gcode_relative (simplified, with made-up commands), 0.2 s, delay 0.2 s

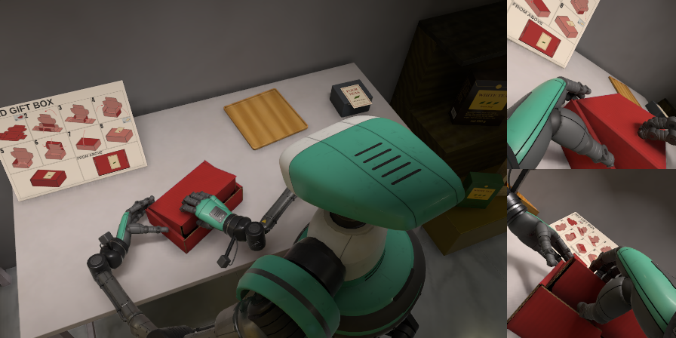R 457 59 111, 69 1 -72, 71 12 69, 47, tips 14 16 125, 22 78 126, 4 78 126, -13 79 122, -27 81 109. L 549 113 92, -39 -90 -20, -92 40 0, 96, tips 15 12 123, 21 -106 124, 3 -106 125, -12 -107 122, -29 -105 102. Base. Camera -86 480 1174, 38 -49 -78, -78 -62 1

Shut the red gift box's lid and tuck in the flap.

T1 G91 G1 X-5.6 Y-1.5 Z-2.0 A-0.3 B6.9 C1.3 S63.8
T1 M100 (thumb) -0.3 -7.9 -0.1
T1 M100 (index) -0.1 7.0 0.0
T1 M100 (middle) 0.0 4.3 0.0
T1 M100 (ring) 0.0 3.1 0.0
T1 M100 (little) 0.0 1.5 0.0
